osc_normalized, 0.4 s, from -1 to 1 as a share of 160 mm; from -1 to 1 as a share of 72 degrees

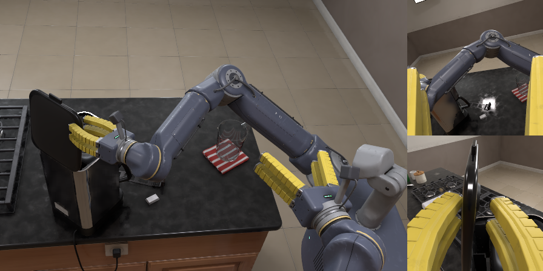R 799 -201 1439, 84 -54 -10, -55 -82 -19, 29. L 320 52 1651, 29 -95 -7, -94 -27 -18, 110. Camera 589 623 2285, -11 -69 -71, -99 2 12

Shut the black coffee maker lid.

[-0.144, -0.217, -0.088, 0.171, -0.143, -0.006, 0.49, 0.000, 0.000, 0.000, 0.000, 0.000, 0.000, -1.00]
